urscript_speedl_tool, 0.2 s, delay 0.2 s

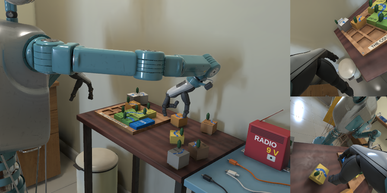R 135 445 1082, 0 100 1, -99 0 11, 38, tips 15 10 124, 15 83 126, 7 43 74. L -280 501 1368, -11 99 -13, -63 -17 -75, 96, tips 15 12 123, 21 -106 124, 4 -106 125. Base. Camera 559, 2 33 94, 100 -5 0

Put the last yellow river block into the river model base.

speedl(in_tool([0.012, -0.007, 0.018, -0.01, 0.01, -0.04]), a=5) # right
rq_move(153) # right
set_thumb([0.000, 0.000, 0.000]) # right
set_index([0.000, 0.000, 0.000]) # right
set_middle([0.000, 0.000, 0.000]) # right
speedl(in_tool([0.000, 0.000, 0.000, 0.00, 0.00, 0.00]), a=5) # left
rq_move(0) # left
set_thumb([0.000, 0.000, 0.000]) # left
set_index([0.000, 0.000, 0.000]) # left
set_middle([0.000, 0.000, 0.000]) # left
set_base([0.000, 0.000, 0.00])
